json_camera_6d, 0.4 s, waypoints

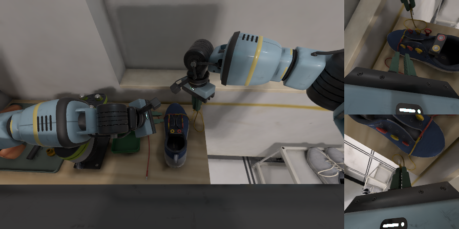R 96 -30 550, 10 64 76, -66 -53 54, 4. L -48 12 526, 46 0 89, 25 96 -13, 14. Base. Head 0 54. Camera 1349, 0 -59 -81
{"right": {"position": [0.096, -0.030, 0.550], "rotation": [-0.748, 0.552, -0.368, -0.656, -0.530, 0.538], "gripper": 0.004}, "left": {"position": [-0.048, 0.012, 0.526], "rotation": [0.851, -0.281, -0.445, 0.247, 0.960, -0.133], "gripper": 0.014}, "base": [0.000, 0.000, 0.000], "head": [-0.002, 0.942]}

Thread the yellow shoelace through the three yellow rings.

{"right": {"position": [0.040, -0.044, 0.577], "rotation": [-0.832, 0.486, -0.268, -0.523, -0.523, 0.674], "gripper": 0.000}, "left": {"position": [-0.045, 0.012, 0.531], "rotation": [0.850, -0.280, -0.446, 0.247, 0.960, -0.132], "gripper": 0.014}, "base": [0.000, 0.000, 0.000], "head": [0.005, 0.936]}
